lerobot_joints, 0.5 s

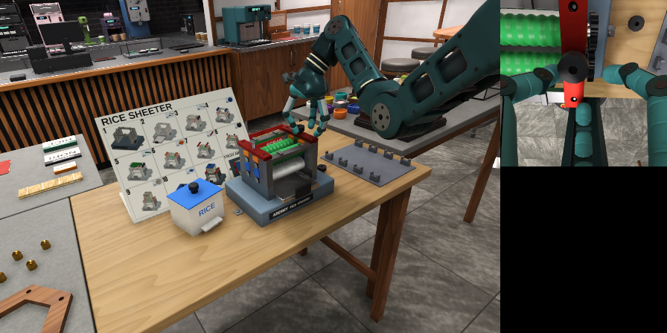R joints 46 38 88 43 -110 122, 468 -296 994, 1 1 -100, -84 -55 -1, 48, tips 0 -33 152, 27 16 152, -28 16 153. Torso joints 715. Base. Camera 224 445 1311, 44 -75 -48, -88 -47 -7
{"j1.pos": 45.9, "j2.pos": 37.7, "j3.pos": 87.5, "j4.pos": 42.8, "j5.pos": -109.6, "j6.pos": 121.7, "grip.pos": 32, "thumb_x.pos": 0.0, "thumb_y.pos": -33.0, "thumb_z.pos": 152.4, "index_x.pos": 27.0, "index_y.pos": 15.6, "index_z.pos": 152.3, "middle_x.pos": -28.2, "middle_y.pos": 16.3, "middle_z.pos": 152.8, "t1.pos": 715.4, "forward.pos": 0.0, "left.pos": 0.0, "turn_left.pos": 0.0}

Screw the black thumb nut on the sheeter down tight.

{"j1.pos": 45.2, "j2.pos": 43.6, "j3.pos": 75.8, "j4.pos": 41.2, "j5.pos": -104.8, "j6.pos": 118.0, "grip.pos": 32, "thumb_x.pos": 0.0, "thumb_y.pos": -31.6, "thumb_z.pos": 152.3, "index_x.pos": 27.8, "index_y.pos": 16.5, "index_z.pos": 152.3, "middle_x.pos": -28.3, "middle_y.pos": 15.8, "middle_z.pos": 152.8, "t1.pos": 715.4, "forward.pos": 0.1, "left.pos": 0.0, "turn_left.pos": 0.0}
